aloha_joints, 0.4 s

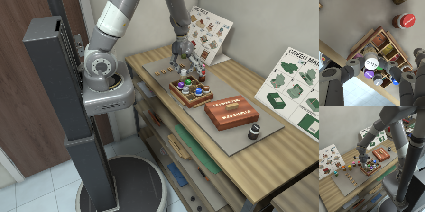R joints 3 27 34 123 -46 42 78, 477 186 983, 8 -5 -99, 84 -53 10, 26, tips 0 -27 175, 30 99 175, 0 22 177, -30 96 176. Torso joints 836. Base. Camera 81 -791 1633, 19 73 -65, 96 -27 -3
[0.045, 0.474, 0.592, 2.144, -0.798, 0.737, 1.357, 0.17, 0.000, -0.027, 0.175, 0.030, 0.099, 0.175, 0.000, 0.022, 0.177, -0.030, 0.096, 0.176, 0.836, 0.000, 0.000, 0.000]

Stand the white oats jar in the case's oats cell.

[-0.031, 0.551, 0.509, 2.148, -0.871, 0.651, 1.473, 0.07, 0.000, -0.017, 0.172, 0.030, 0.099, 0.175, 0.000, 0.008, 0.173, -0.030, 0.096, 0.176, 0.836, 0.000, 0.000, 0.000]
